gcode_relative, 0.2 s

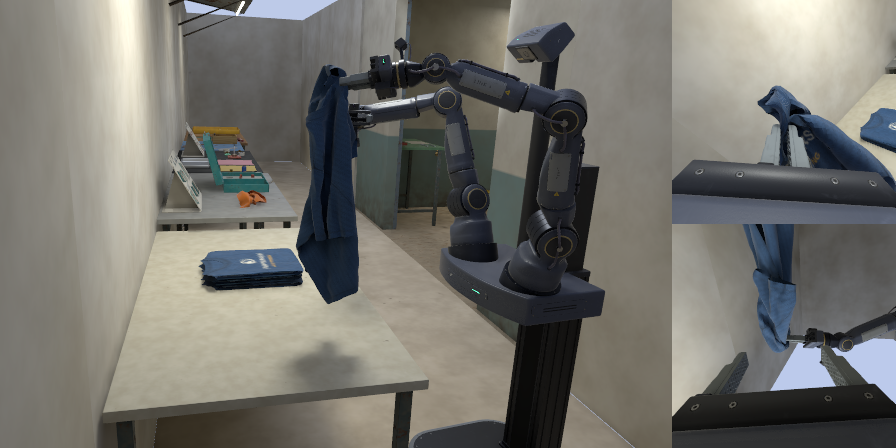R 461 -277 604, 44 90 3, -90 44 0, 95. L 589 9 705, 84 -50 -19, -50 -63 -59, 8. Base. Camera 1054 1293 706, -32 -91 -26, -95 32 4

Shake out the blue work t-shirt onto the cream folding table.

T1 G91 G1 X1.7 Y1.9 Z-5.9 A0.7 B-0.1 C-0.1 S91.0
T2 G91 G1 X-9.3 Y4.5 Z-6.8 A0.0 B0.1 C-4.8 S5.0
